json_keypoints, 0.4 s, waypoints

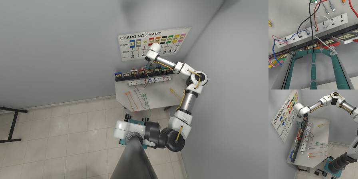R 641 -35 183, 7 0 -100, 50 87 4, 1, tips 0 -5 201, 7 4 200, -5 5 201. Base. Camera 39 6 1078, 35 7 -93, 20 -98 0
{"arm": {"points": [632.1, -34.4, 303.0, 635.8, -43.7, 183.0, 646.3, -25.5, 183.8], "thumb": [0.0, -5.5, 200.8], "index": [6.5, 4.4, 200.1], "middle": [-5.5, 5.0, 200.8]}, "base": [0.0, 0.0, 0.000]}

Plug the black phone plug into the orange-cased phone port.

{"arm": {"points": [634.0, -31.5, 304.8, 637.8, -40.3, 184.7, 647.8, -23.0, 185.5], "thumb": [0.0, 4.4, 197.5], "index": [-3.4, -1.9, 196.1], "middle": [4.5, -2.3, 195.7]}, "base": [0.0, 0.1, 0.000]}
